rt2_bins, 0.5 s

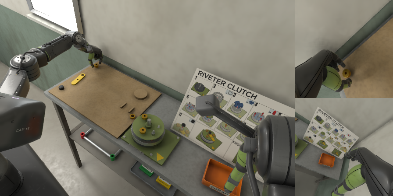R 358 -338 382, 0 0 -100, 100 0 0, 96, tips 15 -12 123, 21 106 124, 4 106 125, -13 107 122, -28 104 102. L 630 542 36, -1 1 -100, -100 0 1, 22, tips 15 -21 124, 15 -73 125, 6 -44 74, -10 -40 66, -22 -39 59. Base. Camera 79 -305 736, 56 44 -70, 67 -74 7

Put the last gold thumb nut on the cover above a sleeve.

0 128 128 128 128 128 128 0 128 128 128 128 128 128 128 128 128 128 128 128 128 128 128 128 128 125 128 128 128 208 128 124 128 128 132 128 128 128 128 128 128 128 128 128 128 128 128 128
